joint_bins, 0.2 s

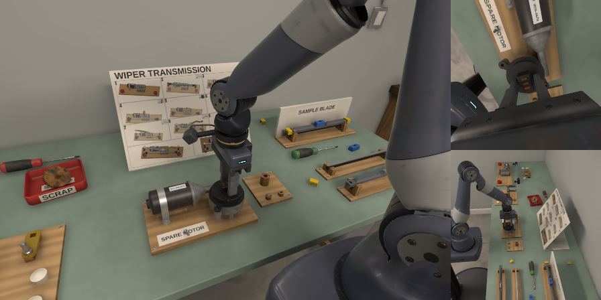R joints -25 27 109 -1 44 116, 379 149 958, 1 -1 -100, 100 -1 1, 34. Torso joints 550. Base. Camera -22 348 1359, 75 -35 -56, -40 -92 4

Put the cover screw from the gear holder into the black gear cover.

128 124 127 128 133 128 80 128 128 128 128
